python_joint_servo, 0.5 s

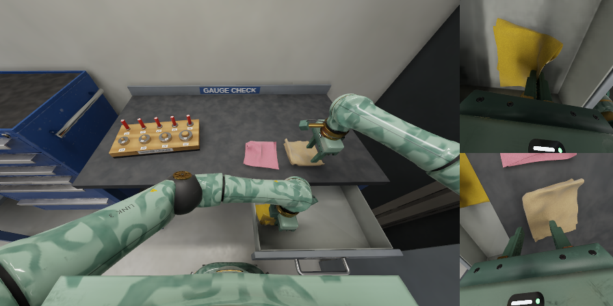R joints 64 55 -62 102 101 -107 -14, 503 -309 893, 12 0 -99, 99 1 12, 51. L joints 60 -20 -98 65 90 -97 28, 298 -174 749, -9 0 -100, -100 1 9, 3. Torso joints 314. Base. Head 0 52. Camera 151 0 1343, 62 0 -79, 0 -100 0
right.servo_j([1.118, 0.952, -1.074, 1.778, 1.763, -1.870, -0.250])
right.gripper.move(0.051)
left.servo_j([1.054, -0.348, -1.706, 1.131, 1.574, -1.701, 0.494])
left.gripper.move(0.003)
torso.move(0.314)
base.move(0.000, 0.000, 0.000)
head.move(-0.001, 0.906)

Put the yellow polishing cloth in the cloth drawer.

left.servo_j([0.968, -0.358, -1.746, 1.099, 1.533, -1.646, 0.477])
left.gripper.move(0.002)
